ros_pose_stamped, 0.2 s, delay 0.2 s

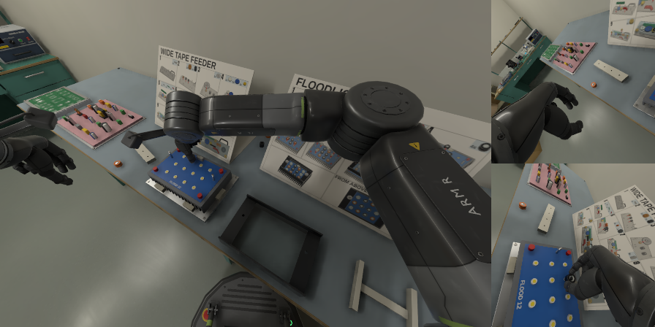R 474 207 81, 0 0 -100, 84 54 0, 8, tips 15 29 124, 16 60 126, 6 45 63, -10 43 56, -22 41 51. L 346 451 142, 1 2 -100, -77 -64 -2, 32, tips 15 -23 124, 23 -70 126, 6 -70 125, -10 -40 66, -22 -40 59. Base. Head 4 42. Camera 148 9 452, 63 5 -77, 7 -100 -1
right_pose: {position: {x: 0.4745, y: 0.2069, z: 0.0810}, orientation: {x: -0.480, y: -0.877, z: 0.000, w: 0.001}}
right_gripper: {position: 0.0079}
right_thumb: {thumb_x: 0.0154, thumb_y: 0.0294, thumb_z: 0.1243}
right_index: {index_x: 0.0161, index_y: 0.0599, index_z: 0.1259}
right_middle: {middle_x: 0.0061, middle_y: 0.0448, middle_z: 0.0630}
right_ring: {ring_x: -0.0100, ring_y: 0.0432, ring_z: 0.0558}
right_little: {little_x: -0.0218, little_y: 0.0414, little_z: 0.0512}
left_pose: {position: {x: 0.3464, y: 0.4506, z: 0.1422}, orientation: {x: -0.906, y: 0.423, z: -0.002, w: 0.011}}
left_gripper: {position: 0.0320}
left_thumb: {thumb_x: 0.0147, thumb_y: -0.0232, thumb_z: 0.1242}
left_index: {index_x: 0.0233, index_y: -0.0702, index_z: 0.1257}
left_middle: {middle_x: 0.0062, middle_y: -0.0702, middle_z: 0.1255}
left_ring: {ring_x: -0.0098, ring_y: -0.0399, ring_z: 0.0659}
left_little: {little_x: -0.0216, little_y: -0.0396, little_z: 0.0591}
base: {forward: 0.0000, left: 0.0000, turn_left: 0.000}
head: {pan: 0.071, tilt: 0.732}

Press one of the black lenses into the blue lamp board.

right_pose: {position: {x: 0.4749, y: 0.2055, z: 0.0808}, orientation: {x: -0.480, y: -0.877, z: 0.000, w: 0.001}}
right_gripper: {position: 0.0000}
right_thumb: {thumb_x: 0.0164, thumb_y: 0.0413, thumb_z: 0.1213}
right_index: {index_x: 0.0172, index_y: 0.0487, index_z: 0.1220}
right_middle: {middle_x: 0.0060, middle_y: 0.0448, middle_z: 0.0630}
right_ring: {ring_x: -0.0103, ring_y: 0.0426, ring_z: 0.0559}
right_little: {little_x: -0.0211, little_y: 0.0406, little_z: 0.0520}
left_pose: {position: {x: 0.3465, y: 0.4490, z: 0.1426}, orientation: {x: -0.906, y: 0.423, z: -0.002, w: 0.012}}
left_gripper: {position: 0.0318}
left_thumb: {thumb_x: 0.0146, thumb_y: -0.0239, thumb_z: 0.1247}
left_middle: {middle_x: 0.0062, middle_y: -0.0698, middle_z: 0.1255}
left_ring: {ring_x: -0.0099, ring_y: -0.0398, ring_z: 0.0659}
left_little: {little_x: -0.0213, little_y: -0.0396, little_z: 0.0588}
base: {forward: 0.0000, left: 0.0001, turn_left: 0.000}
